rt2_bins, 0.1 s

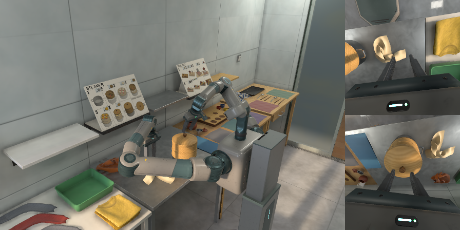R 471 -45 293, 41 -9 -91, 22 98 0, 54. L 500 279 197, -1 0 -100, -4 100 0, 50. Base. Camera -549 1257 1126, 61 -68 -40, -74 -67 1

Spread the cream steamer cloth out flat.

0 128 128 128 128 128 128 148 128 128 128 128 128 128 156 128 128 128
